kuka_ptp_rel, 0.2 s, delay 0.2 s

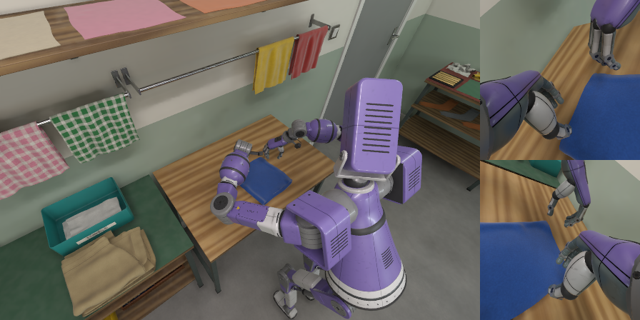R joints 86 45 -67 104 66 -61 7, 522 -94 112, -2 -3 -100, 67 74 -3, 42, tips 15 18 124, 21 75 125, 4 76 125, -13 76 122. L joints 88 32 -67 91 54 -65 23, 586 58 112, -3 1 -100, -85 53 3, 42, tips 15 -18 125, 21 -76 125, 4 -76 125, -13 -77 122. Torso joints 436. Base. Camera -60 556 1052, 53 -39 -75, -57 -82 2

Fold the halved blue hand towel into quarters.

R: PTP_REL {A1 -0.18, A2 -3.66, A3 -0.13, A4 -3.77, A5 -5.64, A6 -1.69, A7 7.83}
R: GRIP(41.9)
L: PTP_REL {A1 -1.33, A2 -0.41, A3 0.20, A4 0.39, A5 -4.59, A6 -2.54, A7 7.85}
